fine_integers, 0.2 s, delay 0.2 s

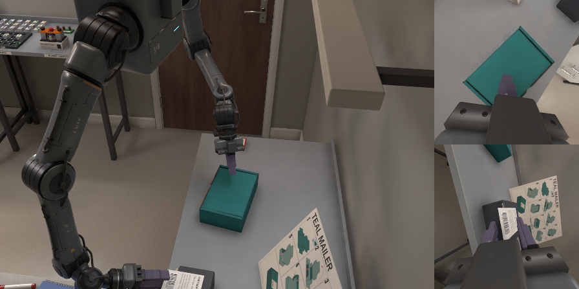R 221 -421 89, 77 54 -34, 37 5 93, 44. L 290 34 141, 28 -38 -88, -81 -59 0, 0. Base. Camera 589 -1004 1169, -25 72 -64, 94 33 0
22119,-42127,8851,12109,19040,14649,4370,29014,3376,14125,25423,-12918,6337,0,0,0,0

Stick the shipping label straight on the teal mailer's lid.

22584,-42051,8811,12115,19055,14639,4370,28994,3370,14118,25422,-12917,6331,0,2,2,1
